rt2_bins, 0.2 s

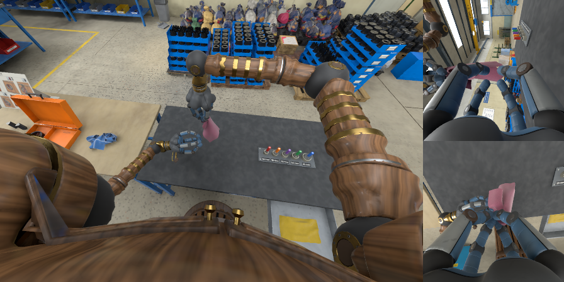R 573 130 1169, -1 -1 -100, -79 -61 1, 7, tips 0 -13 179, 10 -1 180, -2 14 182, -5 1 178. L 528 155 990, 24 -96 14, -66 -27 -70, 31, tips 0 25 179, 26 0 179, 0 -25 179, -25 0 179. Base. Camera 103 13 1742, 50 7 -86, 15 -99 0

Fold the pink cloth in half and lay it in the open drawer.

0 128 128 128 128 128 128 255 128 128 128 128 128 128 128 128 128 128 128 128 131 113 130 128 128 128 215 128 128 128 128 128 128 128 128 128 128 128 128 128 128 128
